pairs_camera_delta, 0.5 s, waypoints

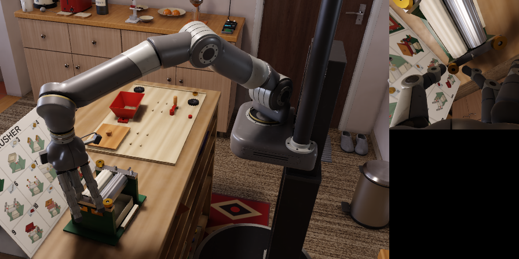R -343 169 1081, -4 84 53, 59 45 -67, 37, tips 0 -31 176, 30 125 157, 0 29 178, -30 123 159. Base. Camera 877, 4 -85 -53

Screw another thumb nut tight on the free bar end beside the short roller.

position x=+0 y=-2 z=+0 rotation rx=+0.0 ry=+0.4 rz=+0.2 grip=-11 thumb thumb_x=+0 thumb_y=+5 thumb_z=+0 index index_x=+0 index_y=+0 index_z=+0 middle middle_x=+0 middle_y=-6 middle_z=+0 ring ring_x=+0 ring_y=+2 ring_z=-2 | base forward=+0 left=+0 turn_left=+0.0
